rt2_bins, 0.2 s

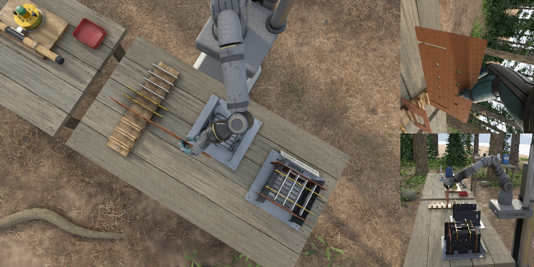R 573 100 1054, 6 -76 -65, 99 10 -3, 0, tips 14 36 104, 18 45 105, 2 45 105. Base. Camera 636 194 1919, -12 -7 -99, -50 86 0

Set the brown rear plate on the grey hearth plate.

0 108 158 129 128 128 128 255 128 128 128 128 128 128 128 128 128 128 128 128
